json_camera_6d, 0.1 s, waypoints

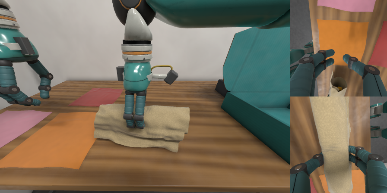R -15 54 268, 0 88 48, -16 47 -87, 43, tips 0 -33 146, 12 26 147, -12 28 147. L -280 1 251, -1 89 46, 1 -46 89, 19, tips 0 18 145, 12 -17 147, -12 -17 146. Base. Head 0 28. Camera 1067, 0 -88 -47
{"right": {"position": [-0.015, 0.054, 0.268], "rotation": [0.987, 0.077, -0.143, -0.163, 0.474, -0.865], "gripper": 0.043, "thumb": [0.000, -0.033, 0.146], "index": [0.012, 0.026, 0.147], "middle": [-0.012, 0.028, 0.147]}, "left": {"position": [-0.280, 0.001, 0.251], "rotation": [-1.000, -0.008, 0.002, 0.006, -0.460, 0.888], "gripper": 0.019, "thumb": [0.000, 0.018, 0.145], "index": [0.012, -0.017, 0.147], "middle": [-0.012, -0.017, 0.146]}, "base": [0.000, 0.000, 0.000], "head": [0.001, 0.488]}

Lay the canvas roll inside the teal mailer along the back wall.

{"right": {"position": [-0.011, 0.036, 0.265], "rotation": [0.983, 0.089, -0.162, -0.185, 0.446, -0.876], "gripper": 0.028, "thumb": [0.000, -0.016, 0.142], "index": [0.012, 0.013, 0.143], "middle": [-0.012, 0.015, 0.144]}, "left": {"position": [-0.280, 0.000, 0.251], "rotation": [-1.000, -0.004, 0.009, 0.010, -0.461, 0.887], "gripper": 0.019, "thumb": [0.000, 0.019, 0.145], "index": [0.012, -0.017, 0.147], "middle": [-0.012, -0.017, 0.146]}, "base": [0.000, 0.000, 0.000], "head": [0.001, 0.497]}
